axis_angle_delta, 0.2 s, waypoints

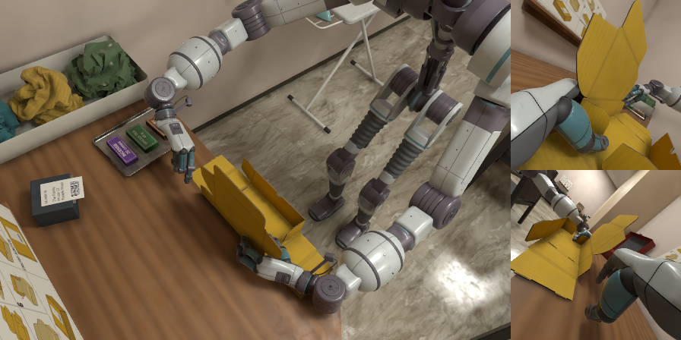R 783 -263 834, 29 34 -89, 11 92 38, 34, tips 21 20 153, 22 96 155, 9 54 93. L 737 53 805, -26 -89 -38, -90 37 -24, 61, tips 24 -17 154, 30 -98 155, 6 -98 155. Base. Camera 1148 366 1895, -43 -38 -82, -76 64 10

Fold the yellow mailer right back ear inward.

right position: 0.5 2.0 -0.5; rotation: -0.56 0.64 -0.52 0.9; gripper: 3.4; thumb: 0.0 0.0 0.0; index: 0.0 0.0 0.0; middle: 0.0 0.0 0.0
left position: 0.0 0.1 -1.0; rotation: 0.02 -0.88 0.48 1.9; gripper: 6.3; thumb: -2.2 0.3 -0.2; index: -0.1 0.1 0.0; middle: 0.0 0.1 0.0
base: 0.0 0.0 0.0
